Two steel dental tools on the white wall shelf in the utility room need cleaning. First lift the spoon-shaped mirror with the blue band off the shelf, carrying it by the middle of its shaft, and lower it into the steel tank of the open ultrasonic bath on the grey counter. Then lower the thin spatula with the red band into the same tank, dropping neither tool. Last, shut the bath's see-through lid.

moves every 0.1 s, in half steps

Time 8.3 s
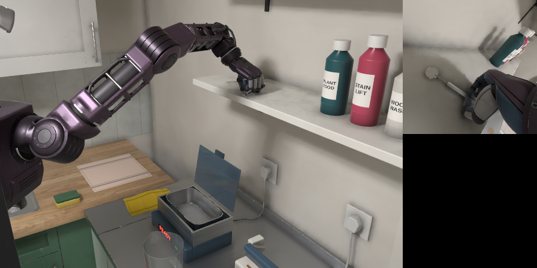C522 R537579517512599511585495448000t515527589i516544591m505536560r492534553l482533548e473538467

Ri500496499m500500497l500500498
Rr500500498l500500498
Rt500504499m500500497r500500498l500500498
Ri501496498r500500498
Rr500501498l500501498
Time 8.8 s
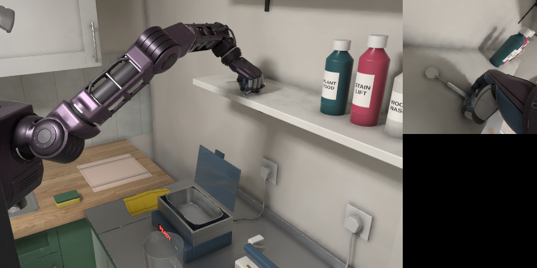C522 R537579517512599511585495448000t515528589i516543591m505536555r492533550l482533545e473538468

R500496498498502496500t501505499m500501498
R498486498496502494500r500501498
R496478498496500492500l500501499
R492472497495498490500t500504499r500501499
R483472491493496484500t500502499i500497498m500500501r500501500l500500501
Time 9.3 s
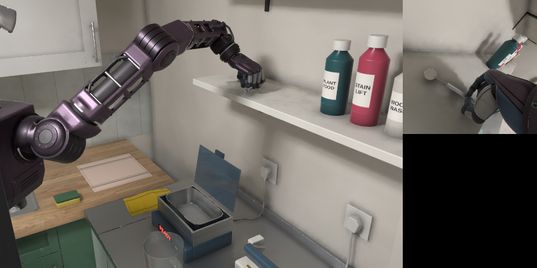C522 R538576517517598508585490448000t515528590i516543592m505537554r492535548l482535543e471537468

R475470486491490481500m500500502r500500502
R469476486491482481500
R465482484493474484500m500500502l501500501e481460451
R463490486497468486500
R461496486499464490500t501504498e501478426
